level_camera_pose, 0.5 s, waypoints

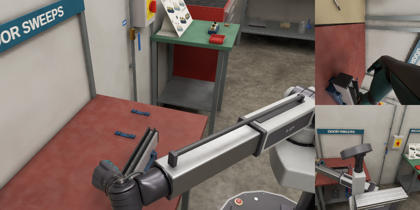R -127 669 596, 27 59 76, -94 0 33, 39, tips 15 8 122, 15 87 123, 7 36 86, -8 31 78, -18 32 71. Base. Camera 834, 0 56 83, 100 0 0
R468667399527559576406500533039t500500500i500500500m500500500r500500500l500500500 B500500500

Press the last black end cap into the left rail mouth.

R468659398527560575406500534038l501500500
